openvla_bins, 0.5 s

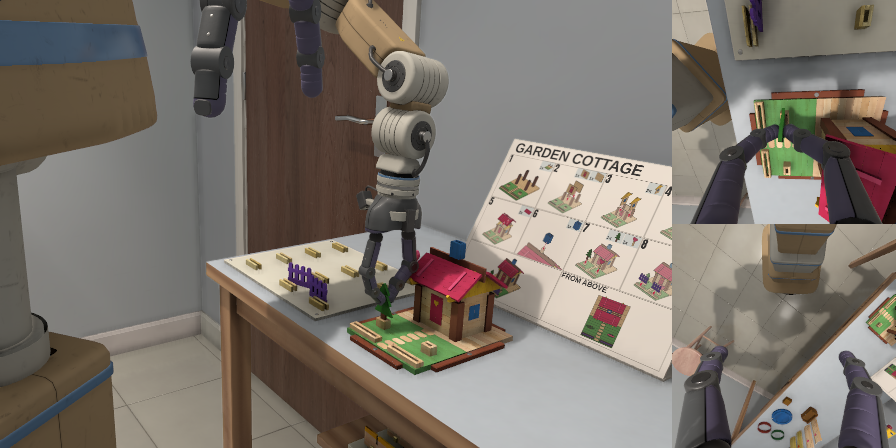R -43 -91 428, -3 96 27, 34 -25 91, 126, tips 0 -74 146, 0 74 147. L 73 102 968, -8 97 24, 82 -7 57, 1, tips 0 7 145, 0 -10 147. Base. Camera 417, 3 -96 -28

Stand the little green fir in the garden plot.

128 128 128 128 128 128 255 128 128 128 128 128 128 128 122 126 128 128 128 24 128 134 129 128 125 128 128 128 128
